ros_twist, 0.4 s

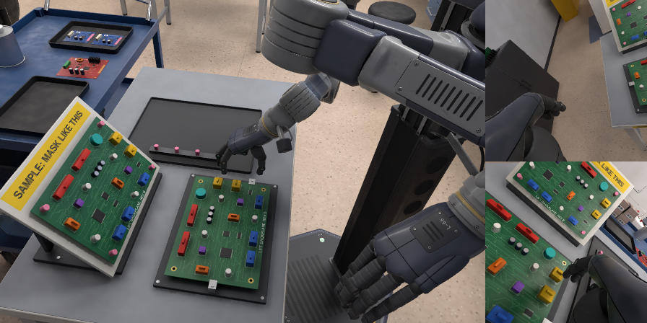R 357 -64 81, 0 -1 -100, 91 -41 0, 74, tips 15 4 124, 23 92 126, 6 94 125, -10 40 66, -21 39 59. L 328 383 307, 0 0 -100, -100 0 0, 96, tips 15 12 123, 21 -106 124, 4 -106 125, -13 -107 122, -28 -104 102. Base. Camera 596 540 751, -26 -66 -70, -94 33 4

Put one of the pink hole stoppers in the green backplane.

right_twist: {linear: {x: 0.018, y: -0.080, z: -0.011}, angular: {x: -0.01, y: -0.01, z: 0.40}}
right_gripper: {position: 0.040}
right_thumb: {thumb_x: 0.000, thumb_y: 0.036, thumb_z: 0.000}
right_index: {index_x: 0.000, index_y: -0.041, index_z: 0.000}
right_middle: {middle_x: 0.002, middle_y: -0.040, middle_z: 0.000}
right_ring: {ring_x: 0.000, ring_y: 0.000, ring_z: 0.000}
right_little: {little_x: 0.000, little_y: 0.000, little_z: 0.000}
left_twist: {linear: {x: 0.000, y: 0.000, z: 0.000}, angular: {x: 0.00, y: 0.00, z: 0.00}}
left_gripper: {position: 0.096}
left_thumb: {thumb_x: 0.000, thumb_y: 0.000, thumb_z: 0.000}
left_index: {index_x: 0.000, index_y: 0.000, index_z: 0.000}
left_middle: {middle_x: 0.000, middle_y: 0.000, middle_z: 0.000}
left_ring: {ring_x: 0.000, ring_y: 0.000, ring_z: 0.000}
left_little: {little_x: 0.000, little_y: 0.000, little_z: 0.000}
cmd_vel: {linear: {x: 0.000, y: 0.000}, angular: {z: 0.000}}
